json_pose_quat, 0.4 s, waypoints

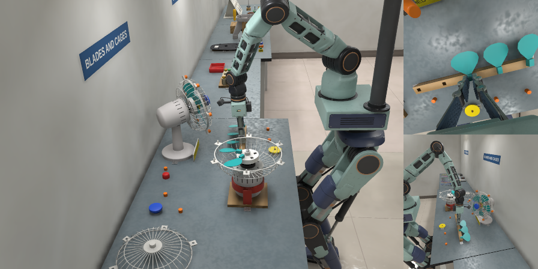R 410 -22 52, -7 0 -100, -2 -100 0, 11. Base. Camera 376 1495 863, 12 -88 -46, -99 -11 -6
{"arm": {"position": [0.410, -0.022, 0.052], "rotation": [0.000, -0.999, 0.010, 0.034], "gripper": 0.011}, "base": [0.000, 0.000, 0.000]}

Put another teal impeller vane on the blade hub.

{"arm": {"position": [0.410, -0.021, 0.056], "rotation": [0.000, -1.000, 0.011, 0.009], "gripper": 0.000}}
